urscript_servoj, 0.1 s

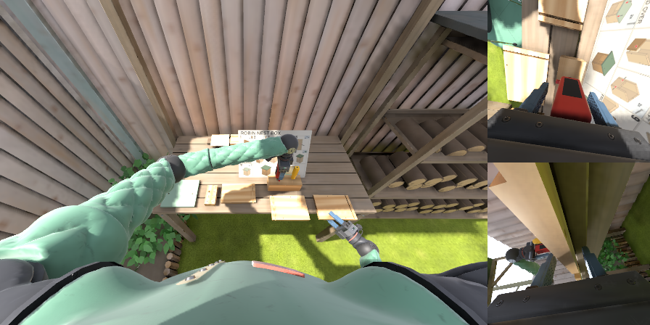R joints -28 15 23 92 124 -63 -21, 445 -464 771, 78 62 -1, -1 0 -100, 50. L joints 53 9 -80 93 53 -94 -12, 634 -197 922, 0 0 -100, 100 -2 0, 75. Torso joints 892. Base. Head 0 52. Camera 134 -5 1643, 61 0 -79, 0 -100 0
servoj([-0.4876, 0.2638, 0.3988, 1.5974, 2.1684, -1.0950, -0.3675]) # right
rq_move(139) # right
servoj([0.9178, 0.1570, -1.3924, 1.6198, 0.9243, -1.6408, -0.2177]) # left
rq_move(81) # left
set_torso([0.892])
set_base([0.000, 0.000, 0.0000])
set_head([0.0004, 0.9055])

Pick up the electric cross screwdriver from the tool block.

servoj([-0.4852, 0.2618, 0.4016, 1.5937, 2.1726, -1.1015, -0.3746]) # right
rq_move(232) # right
servoj([0.9183, 0.1567, -1.3921, 1.6192, 0.9257, -1.6422, -0.2180]) # left
rq_move(173) # left
set_base([0.000, 0.000, 0.0003])
